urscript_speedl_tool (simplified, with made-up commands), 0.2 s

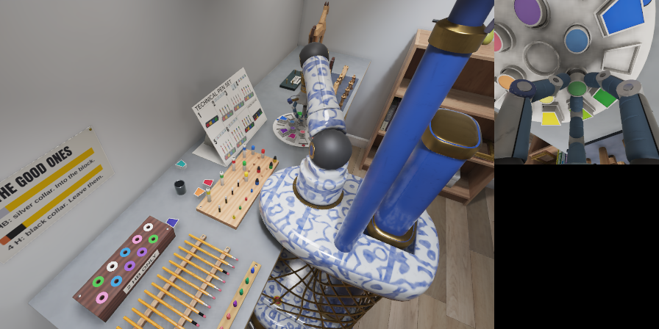R 289 778 1134, -1 100 0, 5 0 100, 22, tips 0 -18 146, 16 10 146, -18 10 146. Base. Camera 822, 1 70 71, 100 -2 0

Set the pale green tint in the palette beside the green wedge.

speedl(in_tool([0.001, -0.001, 0.034, 0.00, 0.00, 0.00]), a=5)
rq_move(242)
set_thumb([0.000, 0.000, 0.000])
set_index([0.000, 0.000, 0.000])
set_middle([0.000, 0.000, 0.000])
set_base([0.000, 0.000, 0.00])
